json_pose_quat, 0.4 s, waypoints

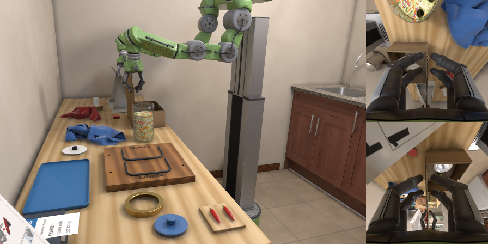R 613 -168 225, 0 47 -88, -100 0 0, 14, tips 19 -14 146, 18 15 146, -18 15 146, -18 -15 146. L 613 175 226, 0 -20 -98, 100 -1 0, 13, tips 18 14 147, 18 -15 147, -18 -16 146, -18 16 146. Base. Camera 797 1566 460, -29 -92 -28, -95 30 2
{"right": {"position": [0.613, -0.168, 0.225], "rotation": [0.170, -0.685, 0.687, 0.171], "gripper": 0.014, "thumb": [0.019, -0.014, 0.146], "index": [0.018, 0.015, 0.146], "middle": [-0.018, 0.015, 0.146], "ring": [-0.018, -0.015, 0.146]}, "left": {"position": [0.613, 0.175, 0.226], "rotation": [0.072, 0.705, 0.701, -0.072], "gripper": 0.013, "thumb": [0.018, 0.014, 0.147], "index": [0.018, -0.015, 0.147], "middle": [-0.018, -0.016, 0.146], "ring": [-0.018, 0.016, 0.146]}, "base": [0.000, 0.000, 0.000]}

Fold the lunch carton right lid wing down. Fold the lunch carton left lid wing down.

{"right": {"position": [0.612, -0.167, 0.222], "rotation": [0.171, -0.685, 0.687, 0.171], "gripper": 0.003, "thumb": [0.019, -0.011, 0.147], "index": [0.018, 0.012, 0.147], "middle": [-0.018, 0.011, 0.147], "ring": [-0.018, -0.012, 0.147]}, "left": {"position": [0.613, 0.175, 0.223], "rotation": [0.072, 0.705, 0.702, -0.071], "gripper": 0.008, "thumb": [0.018, 0.010, 0.147], "index": [0.018, -0.012, 0.146], "middle": [-0.018, -0.013, 0.146], "ring": [-0.018, 0.012, 0.147]}}
